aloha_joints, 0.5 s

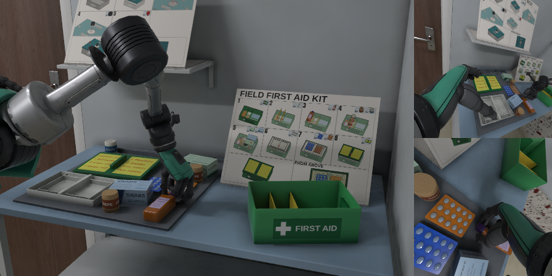R joints 3 126 -16 116 99 -62 126, 407 -447 29, 6 34 -94, -17 -92 -34, 28, tips 15 25 124, 24 68 125, 7 69 125, -10 40 66, -21 39 60. L joints 55 40 -15 133 75 -75 72, 439 34 289, -10 -83 -55, -98 17 -7, 96, tips 15 12 123, 21 -106 124, 4 -106 125, -13 -107 122, -28 -104 102. Torso joints 168. Base. Camera -599 -711 507, 94 16 -29, 16 -99 -1
[0.954, 0.692, -0.256, 2.328, 1.308, -1.306, 1.253, 1.00, 0.015, 0.012, 0.123, 0.021, -0.106, 0.124, 0.004, -0.106, 0.125, -0.013, -0.107, 0.122, -0.028, -0.104, 0.102, 0.050, 2.207, -0.277, 2.033, 1.730, -1.074, 2.193, 0.29, 0.015, 0.025, 0.124, 0.024, 0.068, 0.125, 0.007, 0.069, 0.125, -0.010, 0.040, 0.066, -0.021, 0.039, 0.060, 0.168, 0.000, 0.000, 0.000]

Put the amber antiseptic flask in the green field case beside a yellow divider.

[0.955, 0.692, -0.256, 2.329, 1.308, -1.306, 1.253, 1.00, 0.015, 0.012, 0.123, 0.021, -0.106, 0.124, 0.004, -0.106, 0.125, -0.013, -0.107, 0.122, -0.028, -0.104, 0.102, 0.067, 2.209, -0.292, 2.044, 1.729, -1.070, 2.193, 0.21, 0.015, 0.030, 0.124, 0.024, 0.065, 0.125, 0.007, 0.063, 0.125, -0.010, 0.041, 0.066, -0.021, 0.039, 0.059, 0.168, 0.000, 0.000, 0.000]
